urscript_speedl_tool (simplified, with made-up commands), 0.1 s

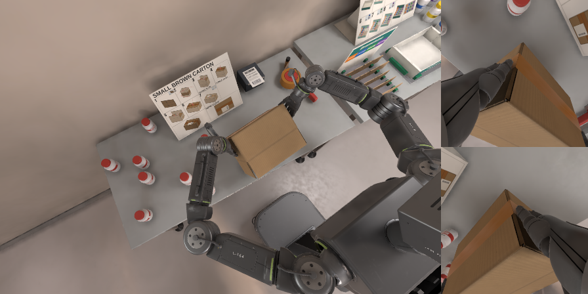R 184 831 433, -79 29 -54, 26 96 14, 26, tips 47 87 62, 23 121 80, 4 130 84, -15 122 81, -34 104 71. L 18 830 321, 79 30 53, 24 -95 19, 26, tips 46 -87 62, 23 -121 81, 4 -130 84, -14 -122 81, -34 -103 71. Base. Camera 1061, -7 95 32, 100 8 0

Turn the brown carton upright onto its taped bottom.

right: speedl(in_tool([0.050, 0.106, 0.029, -0.02, -0.09, 0.30]), a=5)
right: rq_move(222)
right: set_thumb([0.000, 0.000, 0.000])
right: set_index([-0.011, -0.007, 0.005])
right: set_middle([0.010, -0.005, 0.005])
right: set_ring([0.009, -0.008, 0.018])
right: set_little([0.000, 0.000, 0.000])
left: speedl(in_tool([0.052, -0.104, 0.040, -0.03, -0.11, -0.30]), a=5)
left: rq_move(222)
left: set_thumb([0.000, 0.000, 0.000])
left: set_index([0.000, 0.000, 0.000])
left: set_middle([0.003, -0.011, 0.000])
left: set_ring([0.000, 0.000, 0.000])
left: set_little([0.000, 0.000, 0.000])
set_base([0.000, 0.000, 0.00])
